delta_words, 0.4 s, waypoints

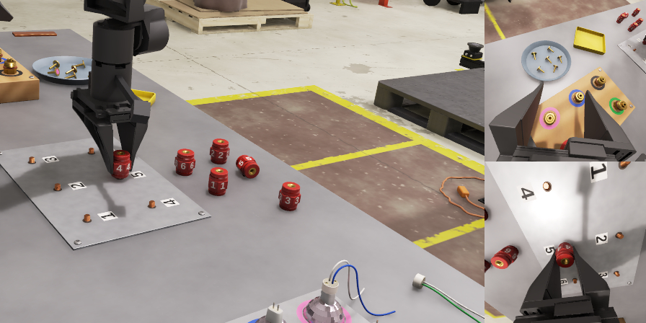R -126 429 913, 0 100 -1, -83 -1 -56, 27. L -430 345 1326, 78 62 -9, -11 -2 -99, 75. Camera 454, 5 40 91, 99 -12 0

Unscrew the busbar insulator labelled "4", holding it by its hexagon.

R left 1 ccw 36 open 19 L right 0
